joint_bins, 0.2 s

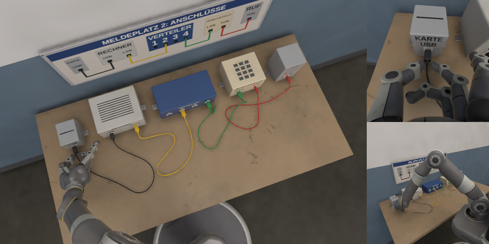R joints -27 38 6 110 89 -43 57, 704 215 868, 74 -19 -64, -25 -97 0, 9, tips 0 -17 176, 30 97 175, 0 15 179, -30 -25 119. Torso joints 693. Base. Camera 346 -74 2025, 20 -14 -97, -56 -83 1

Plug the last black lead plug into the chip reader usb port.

128 128 128 128 128 128 128 6 128 128 128 128 128 128 128 128 128 128 128 128 128 128 128 128
